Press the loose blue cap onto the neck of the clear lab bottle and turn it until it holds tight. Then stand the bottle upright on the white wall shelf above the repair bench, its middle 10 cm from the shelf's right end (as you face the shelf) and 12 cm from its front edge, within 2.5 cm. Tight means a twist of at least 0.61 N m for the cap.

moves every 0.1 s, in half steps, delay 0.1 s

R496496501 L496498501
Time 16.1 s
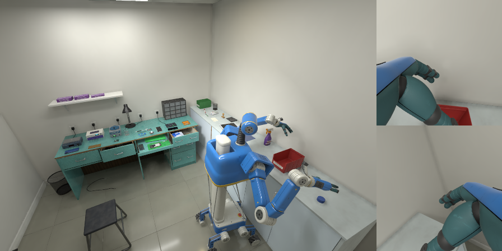C528 R692695426563552558567500426096t515488623i521606624m504606625e608745409 L726703579545566440426491434096t515512623i521394624m504394625e653717651

B499497502
B498489506
B495477511
B493465517
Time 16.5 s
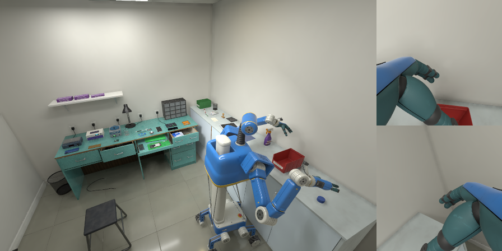C528 R694694425562552558569500427096t515488623i521606624m504606625e610745405 L725703579546565440427490433096t515512623i521394624m504394625e651717648

B491455522
L501494480 B489446526
B488439530
B487434533
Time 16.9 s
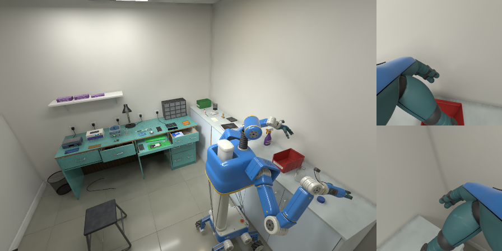C528 R703695410558552563574500432096t515488623i521606624m504606625e621745386 L723703565550566444432491428096t515512623i521394624m504394625e645717630

B487432534
B487432534
R498498501 B488435532
B488438531
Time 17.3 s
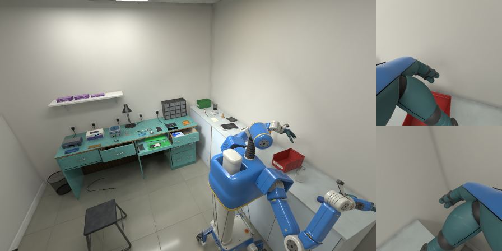C528 R717695392551552568580500440096t515488623i521606624m504606625e637745361 L721702549555566449439491421096t515512623i521394624m504394625e637717607

B489443528
B490451525
B492460520
B494471514
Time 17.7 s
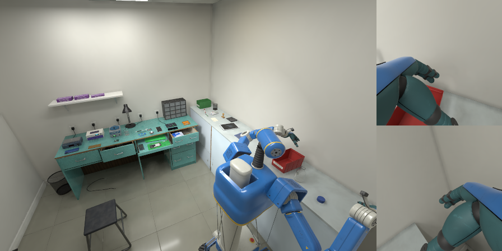C528 R728695380546552572584501446096t515488623i521606624m504606625e651745344 L722702536559566454445491417096t515512623i521394624m504394625e632717590

B496483508
hold
hold
hold
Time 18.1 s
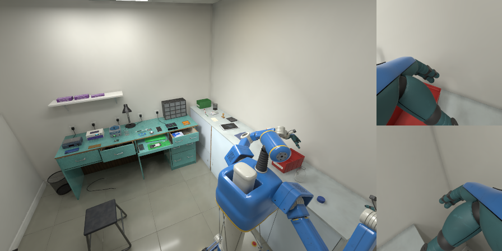C528 R730695379545552573585500447096t515488623i521606624m504606625e654745340 L721703535560566454446491416096t515512623i521394624m504394625e631717586

hold
hold
hold
R502504499498492501500t500509501i500491501m500491500 L499500492
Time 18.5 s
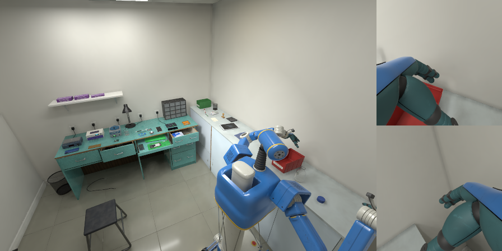C528 R730695379545552573585500447096t515488623i521606624m504606625e654745341 L721703535560566454446491416096t515512623i521394624m504394625e632717586

R501506513494484502500t500512501i500488501m500488500 L496506495499498498500
R503512531491472504500t500514501i500487500m500488500 L493514494501494497500
R506518543487464505500t500505500i500497500m500499500 L493520492501492497500
R510522548487458505500t500512501i500493501m500496500 L493524488501492497500
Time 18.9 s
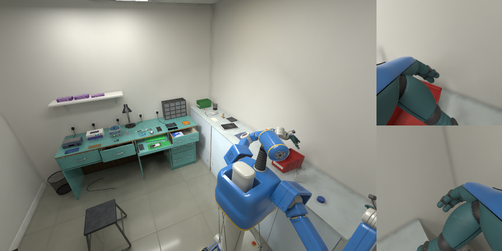C528 R731698383533556576592500461076t515502625i521592625m504594625e656745341 L721705534562565456448492415096t515512623i521394624m504394625e632718585

R510524548485458506500t500504500i500496500m500495500 L494528485501494497500
R510526548486458503500m500495500 L494526483501494497500
R510526548485458501500t500502500 L494526485501494497500
R508526548485458501500t501519499i500489500m500493500 L494524485501492497500
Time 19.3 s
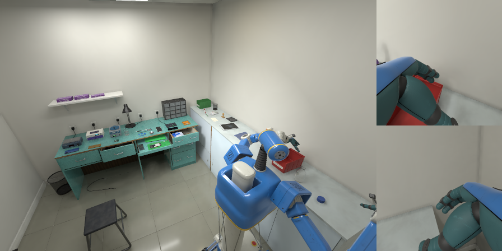C528 R732703392509564576599500488067t515507625i521588625m504590625e661743341 L720711531564565459452493413096t515512623i521394624m504394625e633721585

R508524550485458501500t500499500i500501500m500498500 L494526485501492497500
R508524550485458499500i500503500 L494526483501494497500
R508526550486458497500 L492526486501494497500
R508526550486458497500 L492526486501494497500
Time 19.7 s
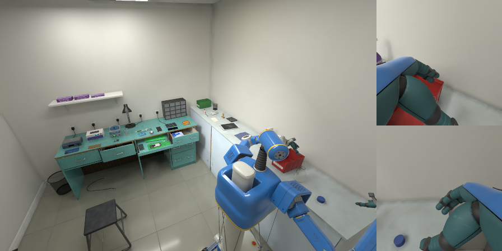C528 R734709401489572569599500516065t515507625i521587626m504588625e667739342 L720716528567564463456495410096t515512623i521394624m504394625e635724583

R507526551486460497500 L492526486499492496500
R507524551485460495500 L494526485499492498500
R507524551486460492500 L494524485501492497500
R507526553486458492500 L494524485501494497500e510508492
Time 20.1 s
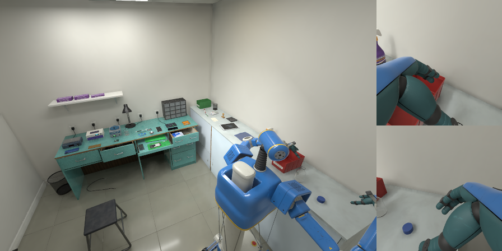C528 R735715411474578557591500542067t515506625i521588626m504588625e674735343 L720721525570563467460495408096t515512623i521394624m504394625e637727582

R507526551488458492500 L494526485501494497500e510508492
R505526554488458492500 L496526484501494497500
R507526551488458492500 L496526484501494497500
R507526551489460489500 L497524486500492496500
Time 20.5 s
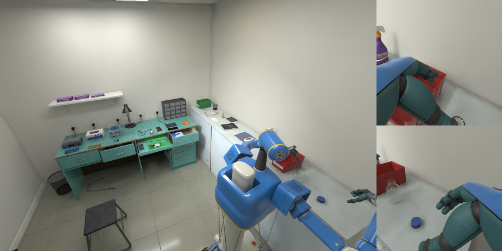C528 R737721420464584541576500565067t515506625i521588626m504588625e681730346 L719726522573562470464497407096t515512623i521394624m504394625e639729580

R505526552489460489500e539460517 L497526486501492497500
R503526552491458486500e537460518 L499526485501492497500
R505524552491458486500 L501526485501494497500
R505526552493458488500 L501528485501494497500
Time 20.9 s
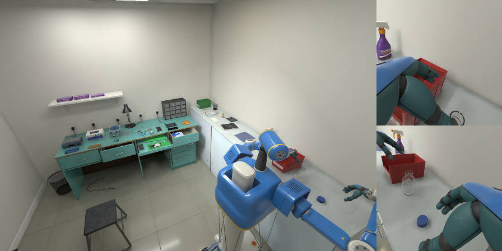C528 R738727429462589525555500583067t515506625i521588626m504588625e689722349 L720732520575561474469498405096t515512623i521394624m504394625e641732577

R503526552493460488500 L501526487501494497500
R503526552495460487500 L506524487501492497500
R503526552496458484500 L508524488500492496500
R502526551496458484500 L510522488500492496500
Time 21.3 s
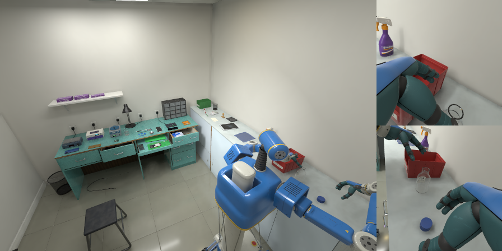C528 R739732438464593511530500595067t515506625i521588626m504588625e698719356 L721737517577559478473499404096t515512623i521394624m504394625e644735574

R502528551498460484500 L514522491501494497500
R502528551499460485500 L514516492501494497500e516502485
R501530549499458485500 L513512495501494497500
R501530547501458485500 L507506497499494498500
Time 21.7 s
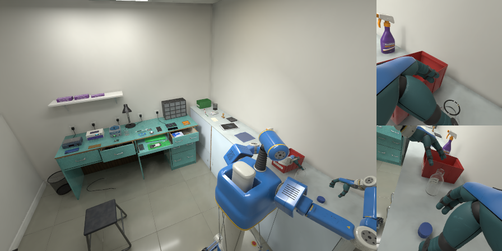C528 R741738447472596501504500600067t515506625i521588626m504588625e707725366 L724741516579558482478501403096t515512623i521394624m504394625e647736571

R500532545501458485500 L504502499
R499534541502460484500
R500538539502458484500 L498498501
R498542535505458485500
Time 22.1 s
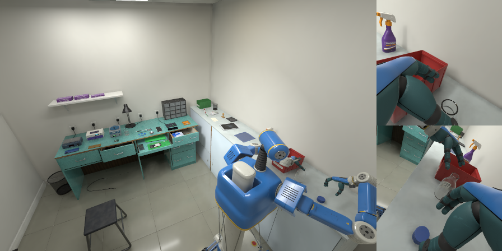C528 R742745455482598496476500597067t515506625i521588626m504588625e713730375 L725742515580558483479500402096t515512623i521394624m504394625e648737570

R499544530505458485500
R498548522506460487500
R497548514506458487500
R497544508508458486500
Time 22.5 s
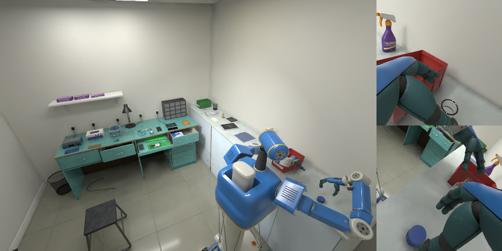C528 R743755459492600496451500587067t515506625i521588626m504588625e716736382 L725742515580558483479500402096t515512623i521394624m504394625e648737570

R495536504508460486500
R496524500507470491500
R496512500504480494500
R496504500503490497500
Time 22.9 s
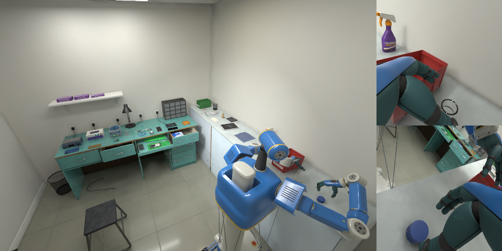C528 R743761459499600499433500575067t515506625i521588626m504588625e716739384 L725742515580558483479500402096t515512623i521394624m504394625e648737570

hold
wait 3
L496496501
R494494502 L494494502
L493494503
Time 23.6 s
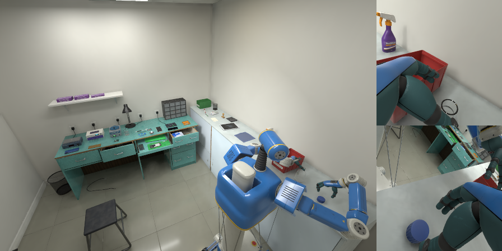C528 R742761460500600500432500573067t515506625i521588626m504588625e716739384 L725741515580558483479500402096t515512623i521394624m504394625e648737570

hold
hold
hold
R496506501 L503514501t500499501i500503501
R496520501t500509500i500494500m500497500 L506532500t500489503i500507502m500504501
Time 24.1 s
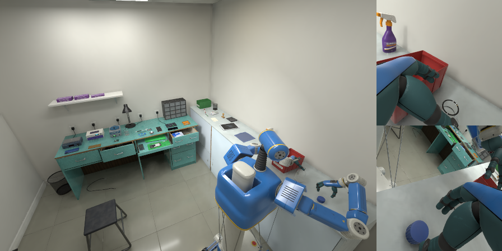C528 R742761460500600500432500573067t515506625i521588626m504588625e716739384 L725741516580558483479500402096t515512623i521394624m504394625e647737570

R494536502t500502500i500498500m500498500 L512558498t500496501i500503501m500505500
R493546503t500511499i500492499m500495499 L516572496501500497500t500485503i500508502m500504500e492528495
R493554505t500497500i500501500m500499500 L520584497t500474502i499515503m500507500
R493554505 L520582497t500504499i500499499m500501500
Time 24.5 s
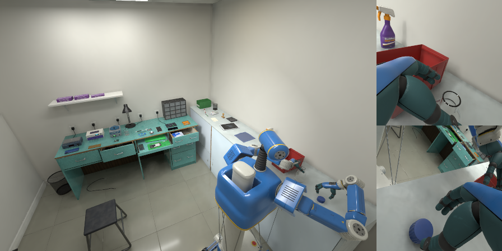C528 R742768460500600500432500574054t515514624i521582625m504584625e714743383 L728753515580558483479501402084t515500626i521403627m504399626e646742569

R494546502 L516574496i500493498m500499500
R494536502m500501500 L512558498
R494524502 L508538499e489536487
R496514501 L504522499e489534487
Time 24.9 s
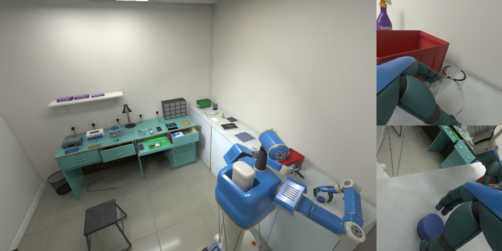C528 R741777461500600500432500574062t515508625i521585626m504585625e712746383 L731766514580557483479501402092t515506625i521399626m504399626e644749567

R496504501
L498500501
R496498501
hold
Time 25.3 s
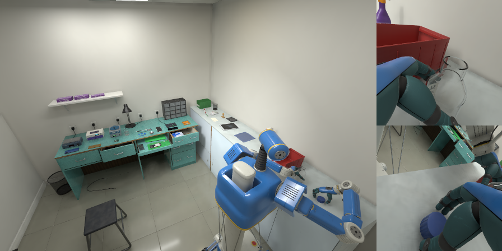C528 R741779461500600500432500574062t515508625i521585626m504586625e712747383 L732769514580557483479501402094t515507624i521399625m504399626e643752566

hold
Rt500503500i500495500m500495500 Lt500495500i500505500m500504500
hold
Rm500495500 Lt500496500i500504500m500504500
Rt500503500i500495500m500495500 L496498501t500496500i500504500m500504500
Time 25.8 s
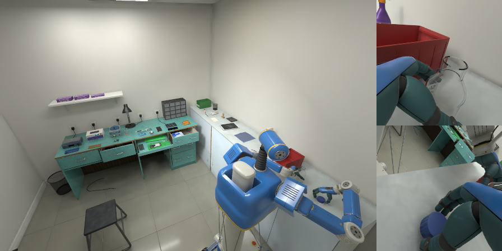C528 R741779461500600500432500574055t515510625i521581626m504581625e712747383 L732769514580557483479501402084t515502625i521404626m504403626e643752566

Rt500503500i500495500m500495500 Lt500496500i500504500m500504500
Rt500504500i500495500m500495500 Lt500496500i500504500m500504500
Rt500504500i500495500m500495500 Lt500496500i500504500m500505500
Rt500504500i500494500m500495500 Lt500496500i500504500m500505500
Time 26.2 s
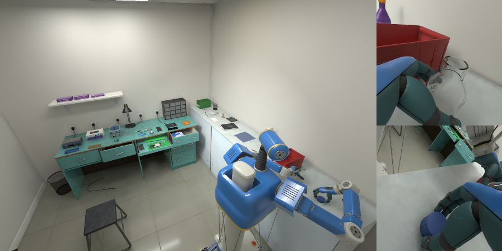C528 R741779461500600500432500574045t515514625i521575626m504575625e712747383 L732769514580557483479501402074t515498625i521409626m504408626e643752566

Rt500505500i500494500m500495500 Lt500496500i500504500m500505500
Rt500500499i500494500m500499500 Lt500496500i500504500m500505500
Rt500508499i500495499m500498499 Lt500496500i500504500m500505500
Rt502526494i499486495m500492497 Lt500501500i500504500m500505500
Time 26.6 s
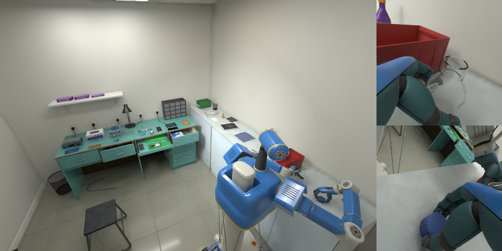C528 R741779461500600500432500574041t515515624i521570626m504572625e712747383 L732769514580557483479501402066t515494625i521414626m504414626e643752566

Rt504541487i499477491m500487495 Lt500493500m500502499
Rt504544484i499473490m500485495 Lt501475498i500514499m500507499
Rt504544484i499472490m501484495 Lt503458492i500524497m500512498
Rt504543484 Lt503455489i500528495m500515497
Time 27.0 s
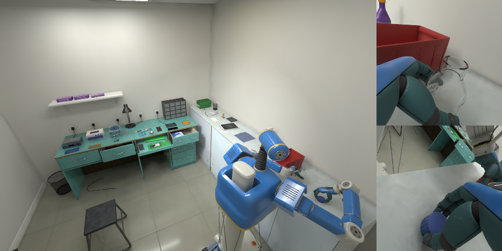C528 R741779461500600500432500574037t516518624i521569625m504571625e712747383 L732769514580557483479501402062t515492625i521415626m504415625e643752566

R498488501 Lt503455488i499530494m500518496
R497476503
R497450508499496498500 Li499531494
R494420513499490498500
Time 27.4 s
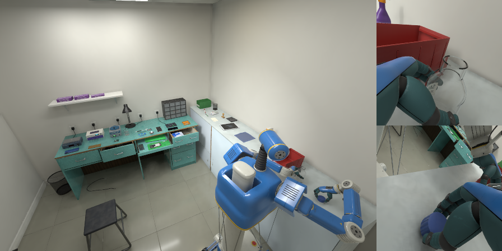C528 R741775461500600500432500573037t516518624i520569625m504571625e713745383 L732769514580557483479501402061t515491625i521415625m504415625e643752566

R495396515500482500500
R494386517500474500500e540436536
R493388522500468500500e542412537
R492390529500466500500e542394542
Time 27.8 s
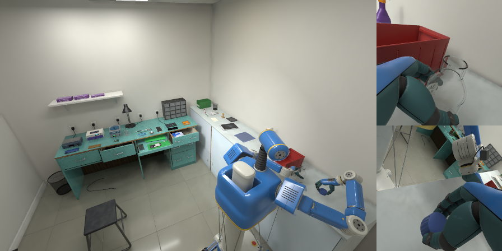C528 R740755464500600500421500562037t516518624i520569625m504571625e720734389 L732769514580557483479501402061t515491625i521416625m504415625e643752566

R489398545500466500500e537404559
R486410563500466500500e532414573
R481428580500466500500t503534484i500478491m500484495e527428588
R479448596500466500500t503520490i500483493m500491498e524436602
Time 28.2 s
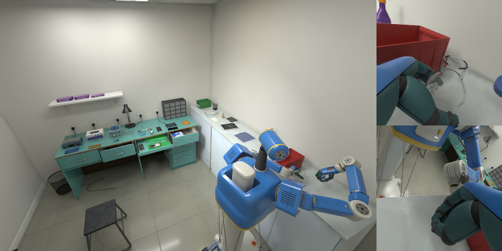C528 R738738475500600500410500543000t516546617i520553621m505555620e726717402 L732769514580557483479501402061t515491625i521416625m504415625e643752566

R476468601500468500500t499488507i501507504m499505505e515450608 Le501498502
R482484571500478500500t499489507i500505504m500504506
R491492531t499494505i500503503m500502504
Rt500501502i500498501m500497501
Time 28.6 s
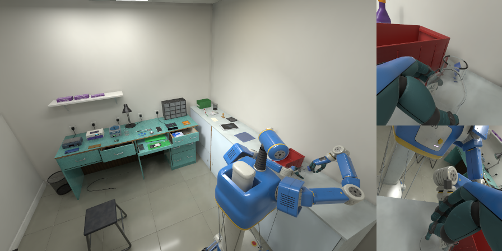C528 R736735489500600499404500528006t515537624i521558626m504557625e728710416 L732769515580557483479500402061t515491625i521416625m504415625e643752566

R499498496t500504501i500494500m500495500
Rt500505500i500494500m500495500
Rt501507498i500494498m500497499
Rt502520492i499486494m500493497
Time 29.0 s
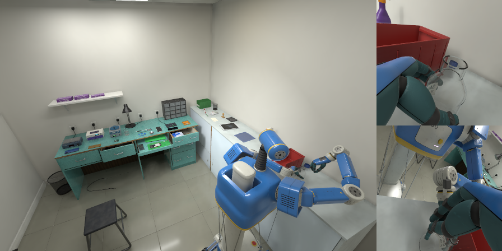C528 R736735489500600500404500528000t515541624i521552626m504551625e728711416 L732769514580557483479501402061t515491625i521416625m504415625e643752566

R498496501500506500500t501512495i500494497m500500499
R500494500500514500500t501488501i500514501m500518502
R504492500500526500500t501467502i501527502m499531503
R507492502500536500500t500462502i500529501m500531501
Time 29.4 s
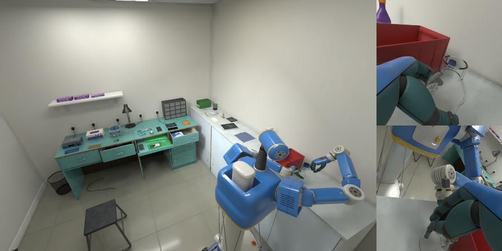C528 R736734489500600500407500536018t515532625i522564626m504567627e728711414 L732769514580557483479501402061t515491625i521416625m504415625e643752566

R507490502500542500500t500473500i500524499m500520499
R507490502500544500500m501510498
R507490502500546500500t500496499
R507490502500546500500
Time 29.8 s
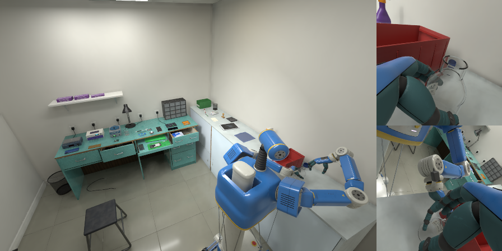C528 R738733489499600500420500561067t515506625i522588626m504587625e727710408 L732769514580557483479501402061t515491625i521416625m504415625e643752566

R509490501500546500500m500501500e493486464
R507490502502544499500e492486462
R507490502502544499500
R508488503500544500500
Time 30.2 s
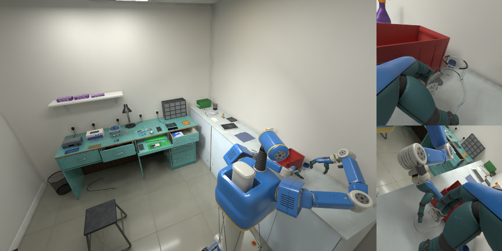C528 R740732489499600500442500581068t515506624i522588625m504588625e726708401 L732769514580557483479501402061t515491625i521416625m504415625e643752566

R507492502500544500500
R507490502499544498500
R507490502499544498500
R508490503500544500500
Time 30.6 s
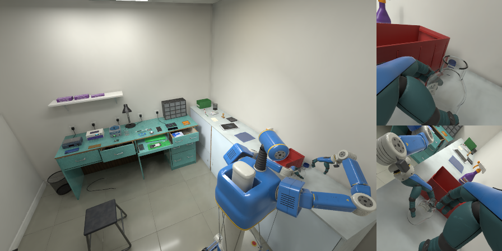C528 R742730490500600499468500595068t515506624i522588625m504588625e724706396 L732769514580557483479501402061t515491625i521416625m504415625e643752566

R508490503500544500500
R508490503502544499500
R507488502502544499500
R507490502500546500500
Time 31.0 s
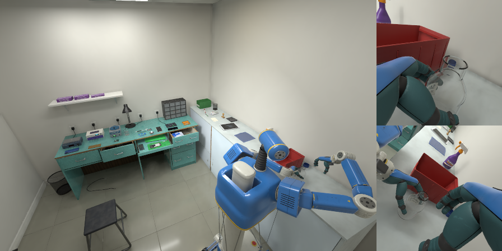C528 R744729490500600500496500600068t515506624i522588625m504588625e722704392 L732769514580557483479501402061t515491625i521416625m504415625e643752566

R507490502500546500500
R508490503500544500500e493476492
R508490503500544500500
R507490502500544500500
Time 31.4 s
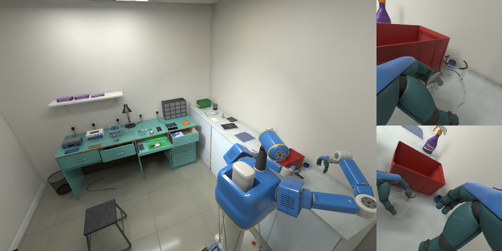C528 R747728490499600500526500597068t515506624i522588625m504588625e721699390 L732769514580557483479501402061t515491625i521416625m504415625e643752566

R505492502500536500500
R503492503499526498500
R501494502499514498500
R498496501
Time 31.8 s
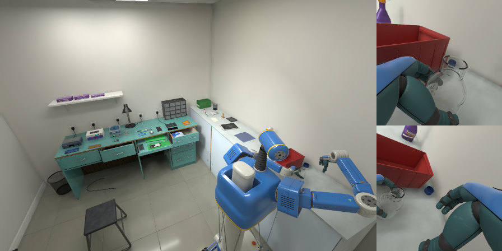C528 R748727491500600500544500590068t515506624i522588625m504588625e721697390 L732769514580557483479501402061t515491625i521416625m504415625e643752566

hold
hold
hold
R503502507506506504500t500502500i500498500m500498500
R510510515509512507500t500504500i499497500
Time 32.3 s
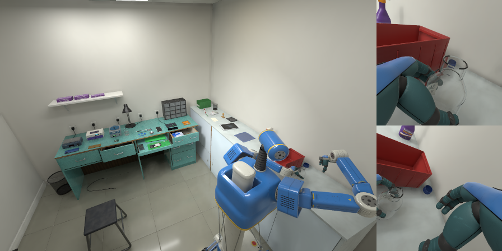C528 R748727491499600501545499589067t515506624i522588625m504588625e721697390 L732769514580557483479501402061t515491625i521416625m504415625e643752566

R525522531516520513500t501519499i499488500m500494499
R537532546521526516500t500506500i500496500m500498500
R545540556524530519500t501520497i500486499m500491499
R545542558526530518500t499493500i500503500m500500501
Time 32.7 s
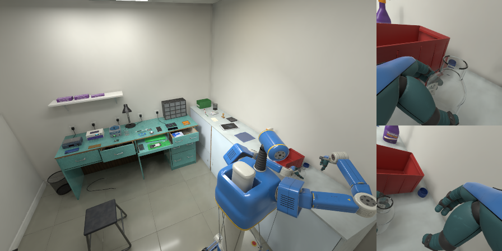C528 R754733499490599514559494581046t516519624i521578625m504582625e723703393 L732769514580557483479501402061t515491625i521416625m504415625e643752566

R545542556526530518500i500505500m500501500
R542542555526530518500
R543542556526532518500
R541542557525530516500
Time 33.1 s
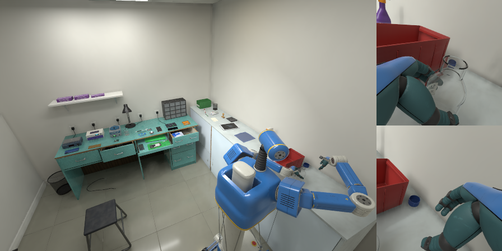C528 R763741510483593533574490566057t515511624i521583625m504583625e725710400 L732769514580557483479501402061t515491625i521416625m504415625e643752566

R538546556523530517500e509536541
R534548556523530517500
R530550557526532518500
R526552557526532518500
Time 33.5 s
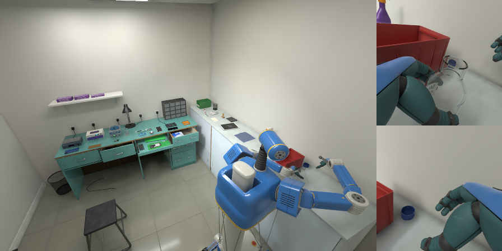C528 R770750521481584550587491549057t514511624i521583625m504583625e727718407 L732769514580557483479501402061t515491625i521416625m504415625e643752566

R522554558526530518500
R519558557524530519500
R513560557526530518500
R510560554523530517500
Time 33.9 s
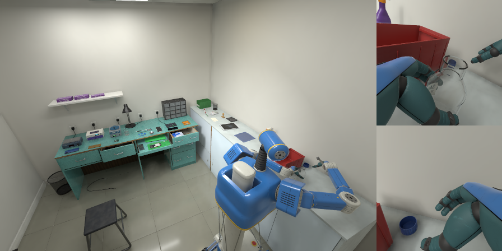C528 R775761533482572567596496529057t514511624i521583625m504583625e727729416 L732769514580557483479501402061t515491625i521416625m504415625e643752566

R505554547519524512500
R504542539512518508500
R502526527
R500514517503504501500
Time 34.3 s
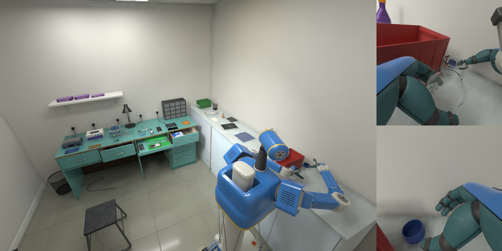C528 R776770541487565575599501517057t514511624i521583625m504583625e724738424 L732769515580557483479501402061t515491625i521416625m504415625e643752566

R500504506
hold
R497496499
hold
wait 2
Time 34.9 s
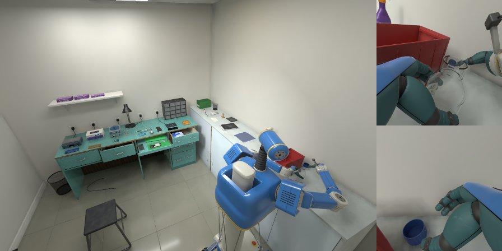C528 R777771542487564576599500517057t514511624i521583625m504583625e724739425 L732769515580557483479501402061t515491625i521416625m504415625e643752566

hold
R499496496
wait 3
R496502506
R494506513
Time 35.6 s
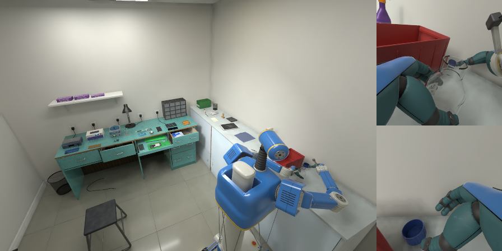C528 R777771541487564576599500517058t514511624i521583625m504583625e724739425 L732769515580557483479501402061t515491625i521416625m504415625e643752566

R491514527
R491520538
R488526547e488508552
R489526545e488504552
